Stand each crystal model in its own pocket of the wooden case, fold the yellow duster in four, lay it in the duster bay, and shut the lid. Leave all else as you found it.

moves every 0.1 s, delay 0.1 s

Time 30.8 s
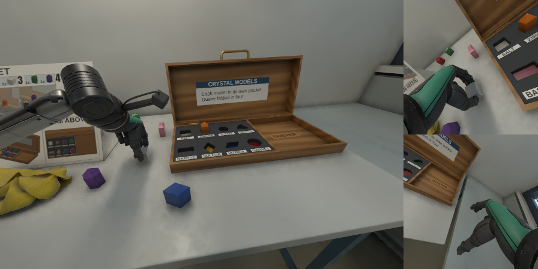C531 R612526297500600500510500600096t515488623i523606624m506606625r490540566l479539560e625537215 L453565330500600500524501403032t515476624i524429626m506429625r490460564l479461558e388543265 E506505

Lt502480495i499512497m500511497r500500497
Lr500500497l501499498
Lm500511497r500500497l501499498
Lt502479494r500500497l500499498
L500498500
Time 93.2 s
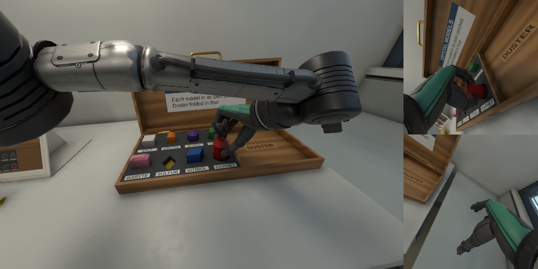C531 R612526297500600500510500600096t515488623i523606624m506606625r490540566l479539560e625537215 L511557323453588508516517403034t515477624i523429625m507427625r490457556l478458551e454507280 E506505

L500504501500496500500e507497497
L500504501e505496497
L500505500e503497498
L500499499
hold
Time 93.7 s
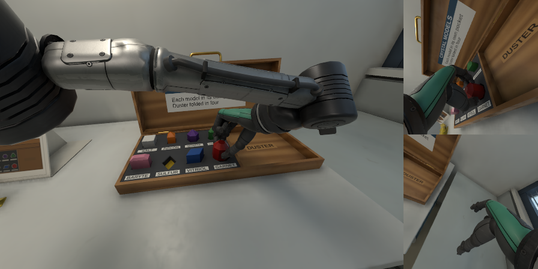C531 R612526297500600500510500600096t515488623i523606624m506606625r490540566l479539560e625537215 L511558323452588506519518403034t514477624i523430625m507427625r490457556l478458551e456506279 E506505

hold
hold
Li500508499m499511497
hold
hold
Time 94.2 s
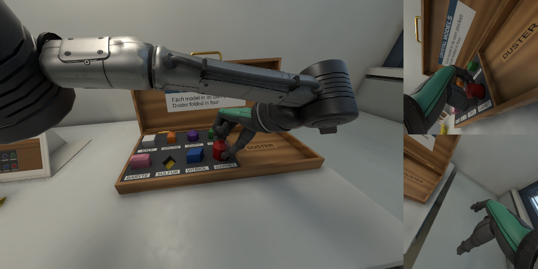C531 R612526297500600500510500600096t515488623i523606624m506606625r490540566l479539560e625537215 L511558323452588506519517403034t514477624i524429625m506427625r490457556l478458551e456505279 E506505

L500500500
L500501500
hold
L500501500
L500502500
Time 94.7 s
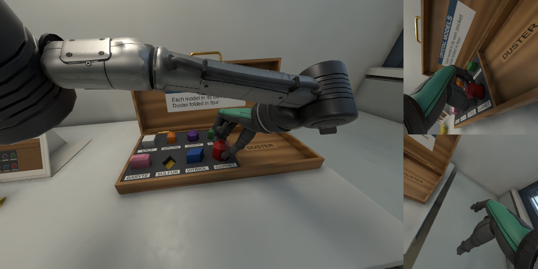C531 R612526297500600500510500600096t515488623i523606624m506606625r490540566l479539560e625537215 L511558323452588506519517403034t514477624i524430625m506427625r490457556l478458551e456506279 E506505

hold
L499501500
hold
hold
L500499500
L499499499
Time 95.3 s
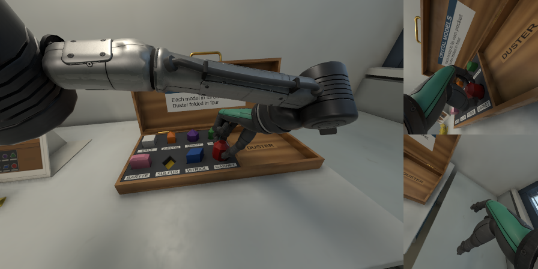C531 R612526297500600500510500600096t515488623i523606624m506606625r490540566l479539560e625537215 L511558323452588506519517403034t514477624i525430625m506427625r490457556l478458551e456506279 E506505

L499499499
L500499498
L500501498
L500503498
L500505499
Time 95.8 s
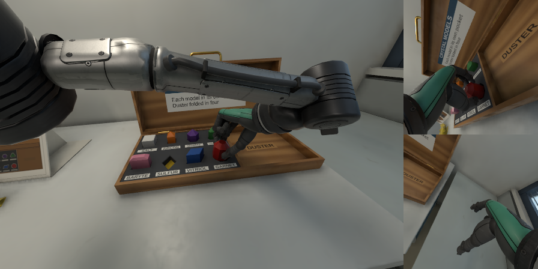C531 R612526297500600500510500600096t515488623i523606624m506606625r490540566l479539560e625537215 L511558323453588507519518403033t514476624i525429625m506427625r490457556l478458551e456506279 E506505

L499499499t502481495i498510498
hold
hold
L500499500
hold
